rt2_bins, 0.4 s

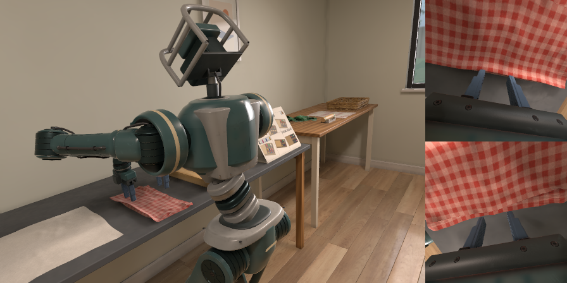R 425 -42 854, 0 4 -100, 100 -2 0, 43. L 435 121 856, 0 -8 -100, -100 2 -1, 44. Base. Camera -569 630 1336, 68 -69 -25, -73 -68 -8

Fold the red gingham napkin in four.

0 130 128 127 129 128 131 154 126 127 127 128 129 131 153 128 128 128
